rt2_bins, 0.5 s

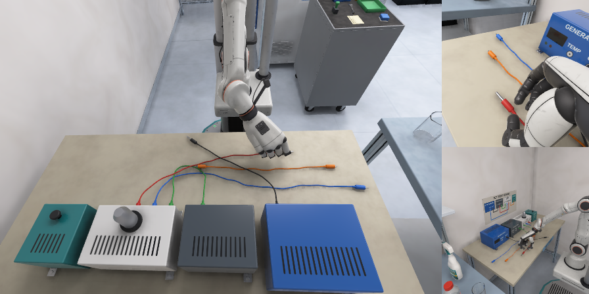R 465 159 885, -21 30 -93, 85 53 -1, 9, tips 24 45 155, 25 90 157, 9 62 105, -14 57 94, -30 55 84. Base. Camera 955 -2 1564, -58 -7 -81, -3 100 -6

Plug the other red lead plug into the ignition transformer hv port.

0 128 131 126 128 128 130 238 128 128 128 128 128 128 128 128 128 128 128 128 128 128 128 128 128 128
